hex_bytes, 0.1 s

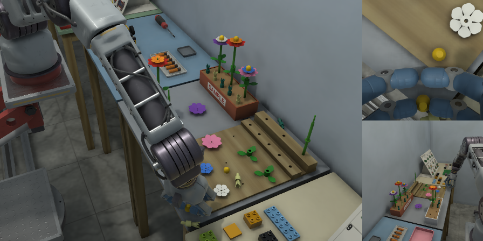R 24 707 537, 13 95 29, 91 0 -42, 1, tips 18 -11 128, 18 6 127, -18 14 130, -18 -13 130. Base. Camera 734, 0 64 77, 100 0 0

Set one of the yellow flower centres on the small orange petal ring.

8038017F6800800800FD0800800800800800800800800800800800800800800800
